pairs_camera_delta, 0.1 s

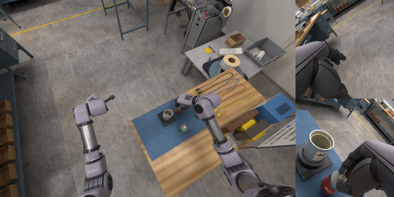R 208 55 783, 0 42 91, -83 -51 24, 14, tips 15 32 124, 22 61 125, 5 61 126, -11 40 66, -27 37 60. L -294 31 762, 0 35 94, 74 63 -23, 96, tips 15 12 123, 26 -105 124, 5 -106 125, -16 -106 122, -40 -102 103. Base. Camera 826, 0 -43 -90

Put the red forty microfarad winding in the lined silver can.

R: position x=+0 y=+0 z=+0 grip=-9 thumb thumb_x=+0 thumb_y=+4 thumb_z=+0 index index_x=+0 index_y=-5 index_z=+0 middle middle_x=+0 middle_y=-6 middle_z=-1 ring ring_x=+0 ring_y=+0 ring_z=+0 little little_x=+0 little_y=+0 little_z=+0 | L: position x=+0 y=+0 z=+0 | base forward=+0 left=+0 turn_left=+0.0
